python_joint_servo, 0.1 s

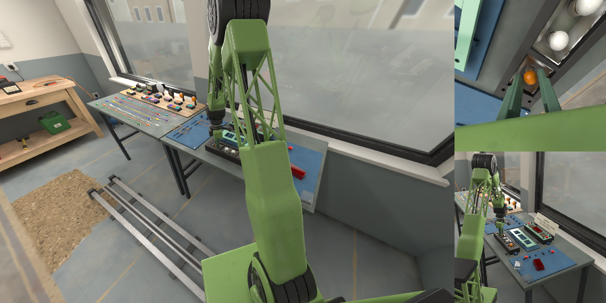R joints -2 34 117 0 30 93, 746 29 856, 0 0 -100, -100 1 0, 28. Torso joints 546. Base. Head -16 42. Camera 20 172 1474, 71 -20 -67, -28 -96 0
arm.servo_j([-0.042, 0.586, 2.042, 0.003, 0.515, 1.616])
arm.gripper.move(0.028)
torso.move(0.546)
base.move(0.000, 0.000, 0.000)
head.move(-0.279, 0.735)

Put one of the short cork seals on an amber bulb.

arm.servo_j([-0.045, 0.566, 2.023, 0.003, 0.554, 1.628])
